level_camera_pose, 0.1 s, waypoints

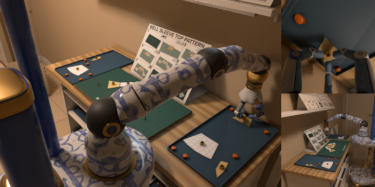R 456 670 837, 1 100 0, -86 1 51, 27, tips 0 -22 132, 19 11 132, -19 11 132. Base. Camera 693, 0 55 83, 100 0 0
R614667459501600500414501551027t500500500i500500500m500500500 B500500500

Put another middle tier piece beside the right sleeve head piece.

R614669459500600499414501551027i500499500m500499500
